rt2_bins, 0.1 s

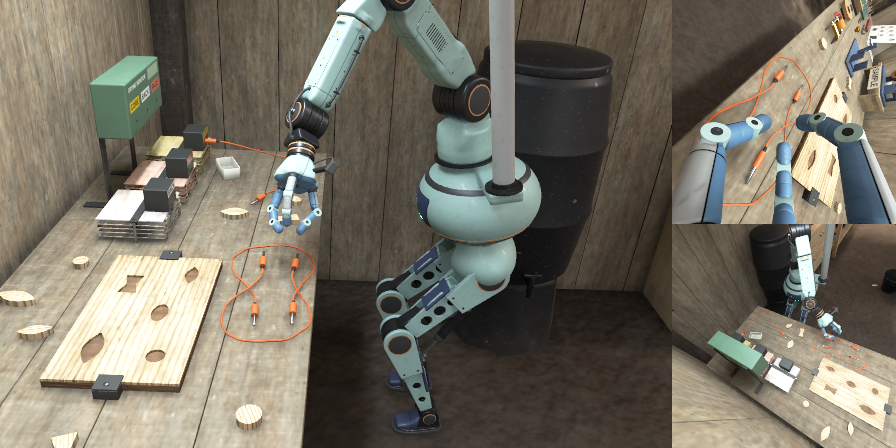R 395 460 931, 12 77 -63, 91 16 38, 32, tips 0 -25 147, 21 12 146, -21 12 147. Base. Camera 347 1582 1529, -4 -88 -47, -100 2 3

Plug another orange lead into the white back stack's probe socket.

0 124 142 118 127 129 139 196 128 128 128 128 128 128 128 128 128 128 128 128
